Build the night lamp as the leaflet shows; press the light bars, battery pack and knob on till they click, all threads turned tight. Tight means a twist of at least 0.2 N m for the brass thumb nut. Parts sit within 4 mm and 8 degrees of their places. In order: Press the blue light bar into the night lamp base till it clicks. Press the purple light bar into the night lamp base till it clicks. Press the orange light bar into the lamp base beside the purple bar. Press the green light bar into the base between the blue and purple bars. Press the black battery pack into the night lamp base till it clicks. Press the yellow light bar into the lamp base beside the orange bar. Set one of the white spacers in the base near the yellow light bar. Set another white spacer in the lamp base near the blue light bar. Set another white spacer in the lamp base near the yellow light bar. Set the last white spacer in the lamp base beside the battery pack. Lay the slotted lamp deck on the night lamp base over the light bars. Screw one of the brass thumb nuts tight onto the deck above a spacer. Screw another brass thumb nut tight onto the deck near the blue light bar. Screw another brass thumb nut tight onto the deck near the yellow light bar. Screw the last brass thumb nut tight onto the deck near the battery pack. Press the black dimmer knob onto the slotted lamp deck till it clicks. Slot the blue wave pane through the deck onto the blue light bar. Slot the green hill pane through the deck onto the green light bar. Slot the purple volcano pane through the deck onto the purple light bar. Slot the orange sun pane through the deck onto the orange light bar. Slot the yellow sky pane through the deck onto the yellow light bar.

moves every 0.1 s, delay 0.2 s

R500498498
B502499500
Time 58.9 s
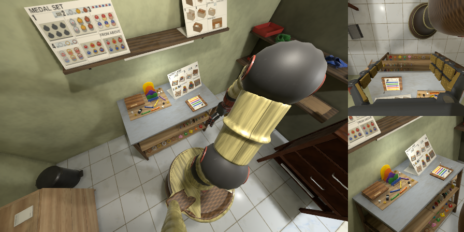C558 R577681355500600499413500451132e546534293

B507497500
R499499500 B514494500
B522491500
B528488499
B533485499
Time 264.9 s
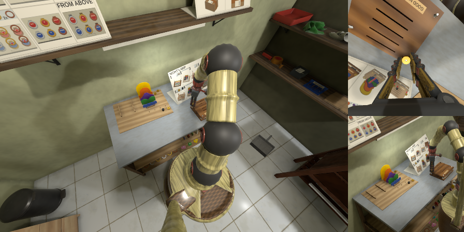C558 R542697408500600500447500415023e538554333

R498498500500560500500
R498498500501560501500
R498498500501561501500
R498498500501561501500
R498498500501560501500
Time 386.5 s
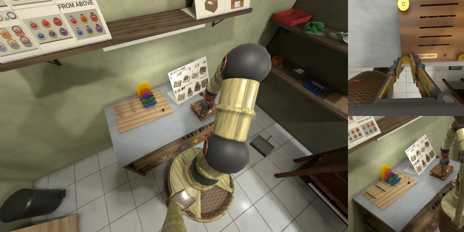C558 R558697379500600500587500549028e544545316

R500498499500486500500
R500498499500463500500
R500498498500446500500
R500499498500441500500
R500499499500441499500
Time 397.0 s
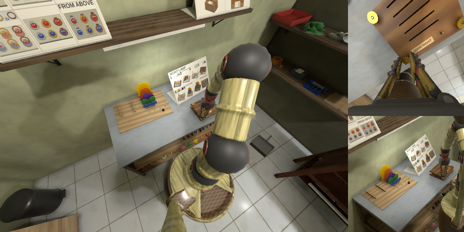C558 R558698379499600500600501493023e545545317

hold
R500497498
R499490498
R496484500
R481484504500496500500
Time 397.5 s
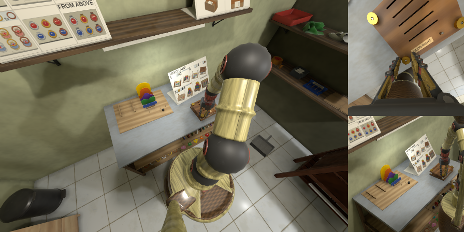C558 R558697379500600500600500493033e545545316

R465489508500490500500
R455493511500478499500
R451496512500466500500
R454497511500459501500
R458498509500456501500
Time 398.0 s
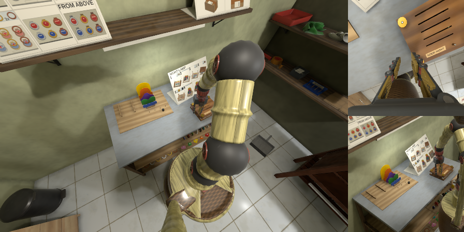C558 R540691384501600500597499524033e536543315

R460497509500454501500
R460498509500454501500
R460499509500454501500
R459499510500454501500
R459498510500454501500
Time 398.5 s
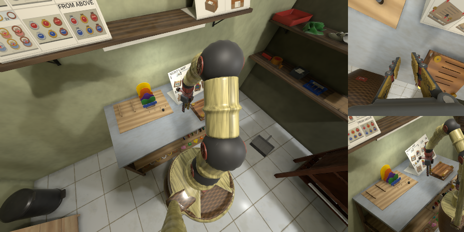C558 R520691389501600500554500584033e529544318

R460499510500454501500
R460500510500454501500
R460501510500455501500
R456502511501458501500
R454503511501462501500
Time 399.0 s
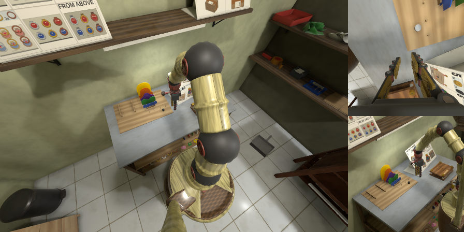C558 R498691395501600500471501596033e520548323

R458506510500474501500
R467508508500486501500
R480510505500494501500
R492510502
R498508500
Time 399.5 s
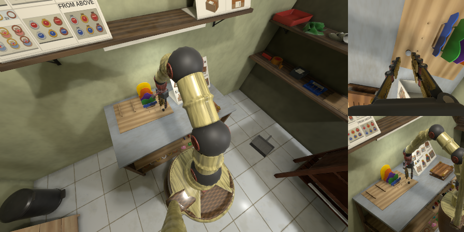C558 R477696400501600499428501569033e508555330

R501506499
R501503499
hold
hold
hold
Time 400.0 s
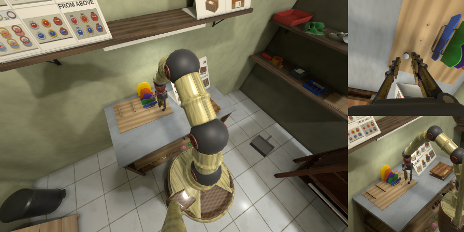C558 R476699401500600500428500569033e507557331

hold
hold
R502498500
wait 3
R501508499
R501516498
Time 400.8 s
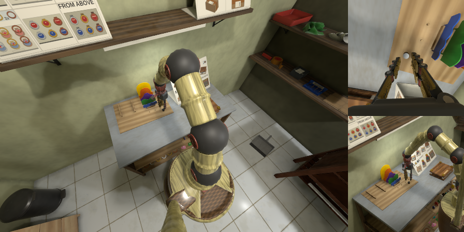C558 R476699401500600500428500569033e507557331

R501519498
R501515499
R501512499
R501507499
R501503499
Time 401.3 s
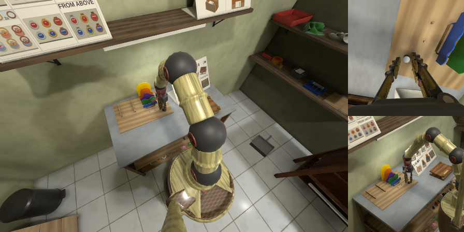C558 R476708400500600499428500569033e506561334

hold
hold
R501498500500500500467
hold
hold
hold
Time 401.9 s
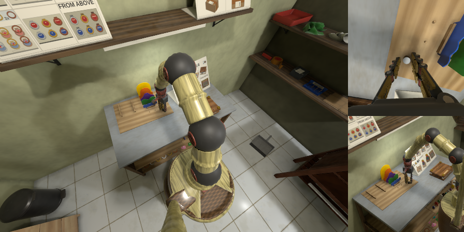C558 R476709400500600500428500569033e505562336

hold
hold
hold
hold
hold
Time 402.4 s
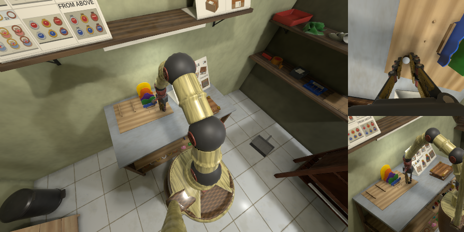C558 R476709400500600500428500569020e505562336

hold
R500498499
R500495499
R501490499
R501486499
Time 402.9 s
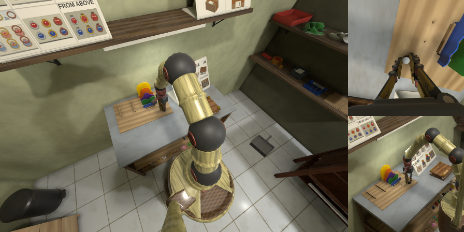C558 R476709400500600500428500569019e505562335

R501484499
R501485499
R501488500
R501493500
hold
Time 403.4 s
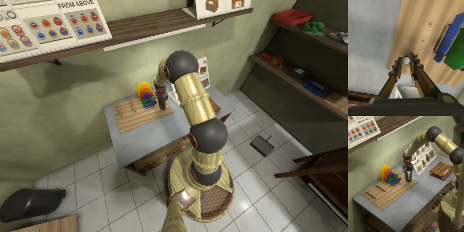C558 R476702400500600500428500569019e507558333

hold
R504489499
R511479499
R526473498501502500500
R540476497500504500500
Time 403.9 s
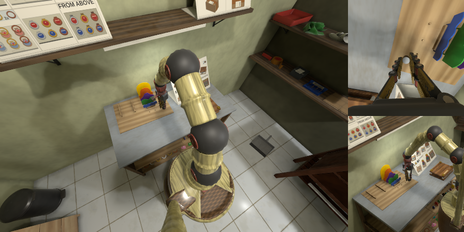C558 R478699400500600500428500569019e508557331

R551480497499506500500
R557486498499509499500
R559490498500511499500
R559493497500512499500
R559495496500512499500
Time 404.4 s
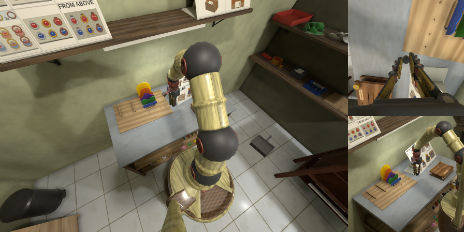C558 R504688399499600500438499578019e522548324

R559497496500512499500
R559498496500513499500
R559498497500513498500
R559499497500512498500
R558500497500512499500
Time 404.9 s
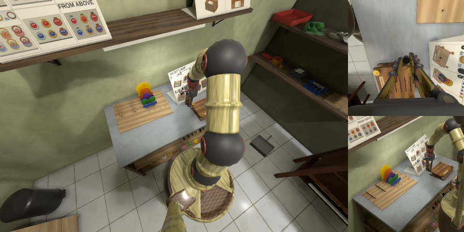C558 R533687398499600500456499590019e533546322

R558500497500512499500
R559499497500512499500
R558500497500510499500
R556501496500507498500
R547503497500504498500
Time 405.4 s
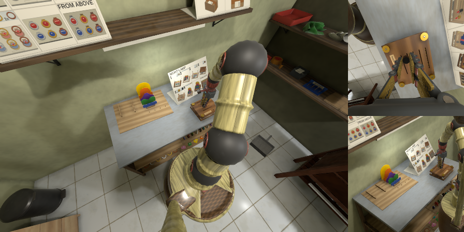C558 R567688397498600500478499598019e548547322

R535503498
R522504498500501499500
R513505498
R505506499500500499500
R501505499
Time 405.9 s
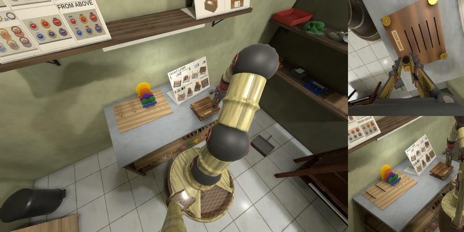C558 R583690396499600500483500598019e555549324

hold
hold
hold
hold
R499499499
R498499499
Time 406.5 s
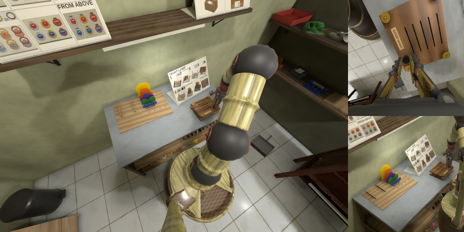C558 R584692396500600500482500598019e556551325

hold
R499498498
hold
hold
R500499497
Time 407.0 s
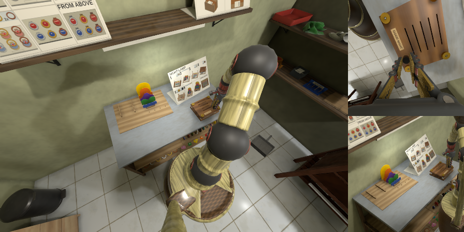C558 R584693396500600500482500598019e556551325

R500500496
R499501496
R499501498
R500501499
R500501499
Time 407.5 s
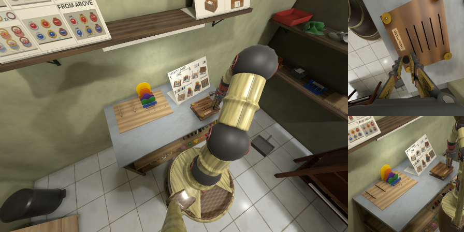C558 R584694395500600500482500598019e556551325

R500501499
R499502498
R499503498
R499504498
R500504499
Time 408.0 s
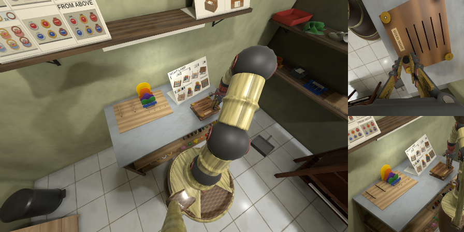C558 R584695395500600500482500598019e556551326

R500504499
hold
hold
R500504499
R499507499
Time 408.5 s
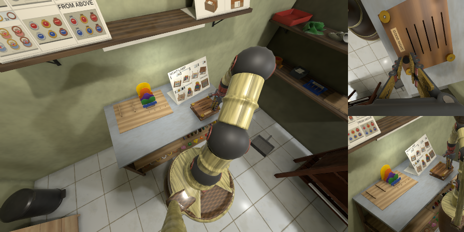C558 R584697395500600500482500598019e557552327

R499509499
R499512499
hold
R500510499
R500503499
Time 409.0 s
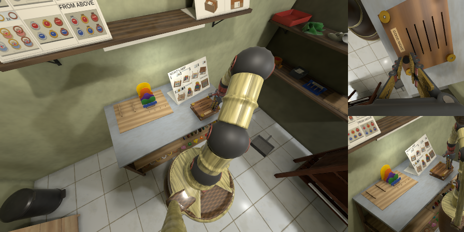C558 R584697396500600500482500598019e558553329

R500496499
R500494499
hold
hold
R500494499501500500510
